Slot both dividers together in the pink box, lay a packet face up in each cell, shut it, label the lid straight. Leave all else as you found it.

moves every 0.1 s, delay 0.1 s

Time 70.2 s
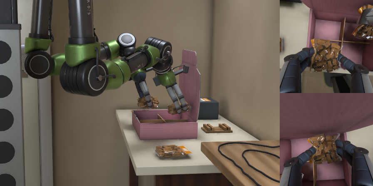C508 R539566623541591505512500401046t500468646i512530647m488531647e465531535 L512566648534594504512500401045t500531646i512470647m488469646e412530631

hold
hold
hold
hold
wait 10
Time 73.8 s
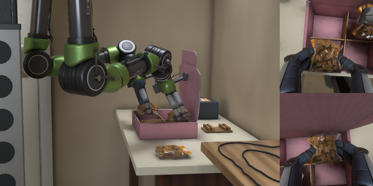C508 R538574623542591505512500401046t500468646i512530647m488531647e465531534 L511574648534594504511500401045t500531646i512470647m488469646e411530631

R499524500 L499524499
R499522500 L499523499
R499515500t500501500i500500499m500500499 L499516500t500499500i500501500
R499508499t500499500i500502500m500501500 Lt500501500i500499500m500499500
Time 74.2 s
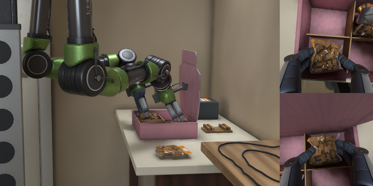C508 R538582623542591505512500401046t500468646i512530647m488532647e464531534 L511582648534594504511500401045t500531646i512470647m488469646e410529630

Rt500498500i500503500m500502500 Lt500502500i500498500
Rt500498500m500501500 Lm500498500
Rt500498500
Rt500496500i500503500m500503500 Lt500503499i500497499m500496500
